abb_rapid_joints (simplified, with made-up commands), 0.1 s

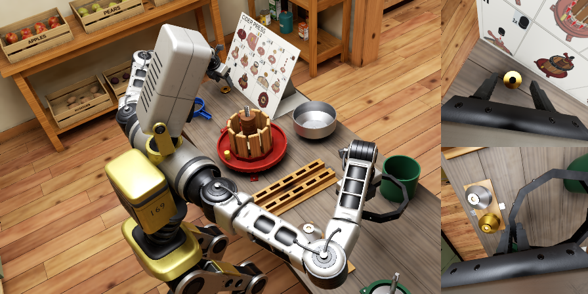R joints 87 83 -76 112 -86 100 -52, 361 -396 169, 0 0 -100, 99 -15 0, 10. L joints 97 57 -119 62 -80 52 15, 573 484 51, 34 6 -94, 18 -98 0, 68. Torso joints 349. Base. Camera -253 -817 1139, 36 63 -69, 78 -61 -16
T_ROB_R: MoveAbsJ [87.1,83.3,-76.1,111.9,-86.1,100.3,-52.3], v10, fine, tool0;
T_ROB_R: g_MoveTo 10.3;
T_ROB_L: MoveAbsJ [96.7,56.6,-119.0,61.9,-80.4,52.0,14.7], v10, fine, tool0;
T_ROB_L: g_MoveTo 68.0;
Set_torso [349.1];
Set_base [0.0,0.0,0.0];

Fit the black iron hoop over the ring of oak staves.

T_ROB_R: MoveAbsJ [89.4,80.1,-74.7,119.3,-82.5,102.4,-41.2], v400, fine, tool0;
T_ROB_R: g_MoveTo 0.0;
T_ROB_L: MoveAbsJ [96.1,56.5,-119.0,61.6,-80.2,51.4,14.6], v30, fine, tool0;
Set_torso [353.9];
